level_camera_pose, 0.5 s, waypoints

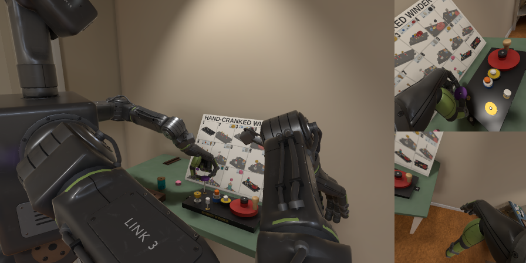R 214 297 440, -1 100 0, 84 1 54, 96, tips 15 -12 123, 21 106 124, 4 106 125, -13 107 122, -28 104 102. L 24 392 842, 4 99 -14, -90 -3 -44, 17, tips 17 -24 107, 17 -68 108, 6 -45 64, -10 -43 57, -22 -42 52. Base. Camera 1264, 0 24 97, 100 1 0
R554574360499600500584501554096t500500500i500500500m500500500r500500500l500500500 L506598460504599486410497456017t500500500i500500500m500500500r500500500l500500500 B500500500

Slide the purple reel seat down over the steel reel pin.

L506601460504599486410497456002t500498498i501504498
